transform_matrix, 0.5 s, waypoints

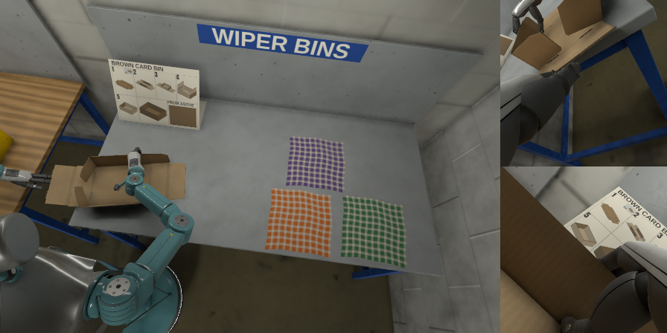R 613 44 847, 43 20 -88, 80 36 48, 29, tips 16 25 123, 21 67 124, 4 71 125. L 386 440 833, -6 -3 -100, -43 90 0, 30, tips 55 -104 74, 27 -143 97, 4 -153 102. Base. Camera 140 -542 1978, 44 5 -90, 21 -98 5
right matrix: -0.410 0.802 0.434 0.613 0.912 0.360 0.198 0.044 0.003 0.477 -0.879 0.847; gripper: 0.029; thumb: 0.016 0.025 0.123; index: 0.021 0.067 0.124; middle: 0.004 0.071 0.125
left matrix: -0.900 -0.431 -0.063 0.386 -0.431 0.902 -0.026 0.440 0.068 0.004 -0.998 0.833; gripper: 0.030; thumb: 0.055 -0.104 0.074; index: 0.027 -0.143 0.097; middle: 0.004 -0.153 0.102
base: 0.000 0.000 0.000

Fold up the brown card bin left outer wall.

right matrix: -0.409 0.802 0.435 0.613 0.913 0.360 0.194 0.043 -0.001 0.477 -0.879 0.838; gripper: 0.032; thumb: 0.015 0.022 0.124; index: 0.021 0.065 0.125
left matrix: -0.899 -0.432 -0.064 0.394 -0.431 0.902 -0.029 0.418 0.071 0.002 -0.998 0.874; thumb: 0.055 -0.104 0.075; index: 0.027 -0.144 0.096; middle: 0.004 -0.154 0.101
